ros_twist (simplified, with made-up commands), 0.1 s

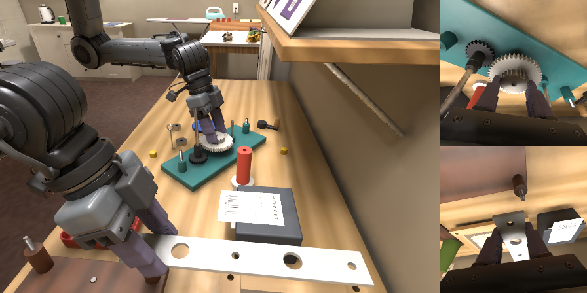R 326 -239 134, 42 0 -91, 0 100 0, 42. L 358 155 77, 32 -12 -94, 34 94 0, 46. Base. Camera 422 -420 409, -8 84 -54, 100 9 0

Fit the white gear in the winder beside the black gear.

right_twist: {linear: {x: 0.000, y: 0.000, z: 0.000}, angular: {x: 0.00, y: 0.00, z: 0.00}}
right_gripper: {position: 0.032}
left_twist: {linear: {x: 0.004, y: -0.005, z: -0.061}, angular: {x: 0.00, y: 0.00, z: 0.00}}
left_gripper: {position: 0.037}
cmd_vel: {linear: {x: 0.000, y: 0.000}, angular: {z: 0.00}}
